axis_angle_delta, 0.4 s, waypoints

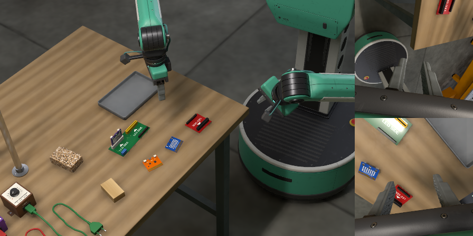R 695 -275 133, -1 0 -100, -69 -73 0, 63. L 632 65 161, -29 -51 -81, -17 -81 56, 26. Camera 1812 534 1427, -58 -39 -72, -50 86 -6

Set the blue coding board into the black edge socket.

right position: 7.4 7.1 -3.3; rotation: 0.00 -0.02 -1.00 25.2
left position: -0.4 -2.0 2.8; rotation: -0.94 0.20 -0.28 23.3
